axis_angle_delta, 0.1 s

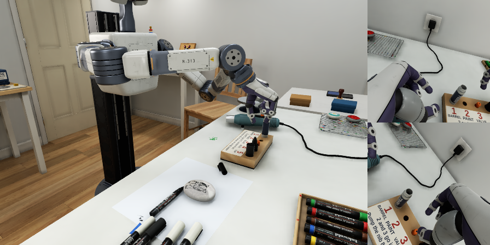R 713 -103 112, 1 8 -100, 85 53 5, 13, tips 15 27 124, 15 67 125, 7 43 74, -10 40 66, -21 39 59. L 659 57 121, 28 -71 -64, -93 -37 0, 11, tips 15 -28 124, 15 -65 125, 6 -44 74, -10 -41 66, -21 -39 60. Base. Camera 881 -791 350, -52 78 -35, 83 55 0

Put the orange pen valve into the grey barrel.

right position: 0.3 -0.9 -2.6; rotation: -0.50 0.03 0.86 8.4; thumb: 0.0 0.0 0.0; index: 0.0 0.1 0.0; middle: 0.0 0.1 0.0; ring: 0.0 0.0 0.0; little: 0.0 0.0 0.0
left position: 0.0 0.0 0.0; gripper: 1.2; thumb: 0.0 0.0 0.0; index: 0.0 -0.1 0.0; middle: 0.0 0.0 0.0; ring: 0.0 0.0 0.0; little: 0.0 0.0 0.0
base: 0.0 0.0 0.0
